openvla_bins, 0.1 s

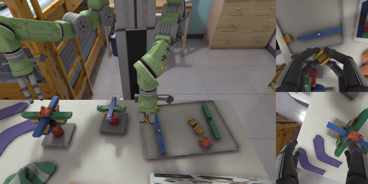R -433 -18 707, 3 73 69, 44 61 -66, 126, tips 18 -74 147, 18 74 147, -18 74 147, -18 -74 147. L 40 112 690, 3 73 69, -14 68 -72, 8, tips 19 12 145, 18 -13 146, -18 -13 146, -18 13 146. Base. Camera 688, -3 -73 -69

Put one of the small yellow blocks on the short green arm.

128 128 128 128 128 128 255 128 128 128 128 128 128 128 128 128 128 128 128 118 123 128 128 118 119 0 128 128 128 128 128 128 128 128 128 128 128 128 128 128 128
